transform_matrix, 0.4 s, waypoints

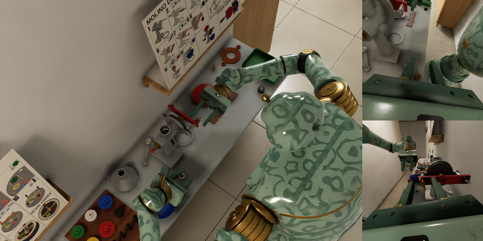R 461 -27 950, -1 100 0, 98 1 19, 44. L 370 182 934, -1 -79 -61, -100 2 0, 37. Base. Camera -13 539 2315, 34 -34 -88, -79 -62 -7
right matrix: -0.188 0.982 -0.009 0.461 -0.003 0.008 1.000 -0.027 0.982 0.188 0.002 0.950; gripper: 0.044
left matrix: -0.011 -1.000 -0.013 0.370 -0.610 0.017 -0.792 0.182 0.793 0.000 -0.610 0.934; gripper: 0.037
base: 0.000 0.000 0.000

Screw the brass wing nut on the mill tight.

right matrix: -0.285 0.959 -0.008 0.462 -0.002 0.008 1.000 -0.027 0.959 0.285 0.000 0.950; gripper: 0.000
left matrix: -0.011 -1.000 -0.013 0.370 -0.610 0.017 -0.793 0.182 0.793 0.000 -0.610 0.934
